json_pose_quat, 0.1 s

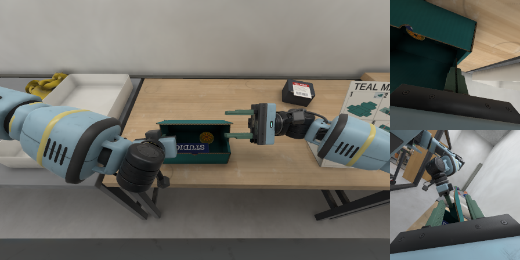R 461 -95 1014, -12 98 12, 70 0 72, 49. L 483 106 923, 79 1 -61, -6 100 -6, 2. Base. Head 0 50. Camera 186 0 1318, 64 0 -77, 0 -100 0
{"right": {"position": [0.461, -0.095, 1.014], "rotation": [0.323, -0.208, -0.628, -0.677], "gripper": 0.049}, "left": {"position": [0.483, 0.106, 0.923], "rotation": [0.440, -0.040, 0.897, -0.013], "gripper": 0.002}, "base": [0.000, 0.000, 0.000], "head": [-0.001, 0.873]}

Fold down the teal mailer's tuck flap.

{"right": {"position": [0.460, -0.087, 1.015], "rotation": [0.321, -0.209, -0.628, -0.678], "gripper": 0.043}, "left": {"position": [0.484, 0.106, 0.922], "rotation": [0.439, -0.040, 0.897, -0.013], "gripper": 0.003}}
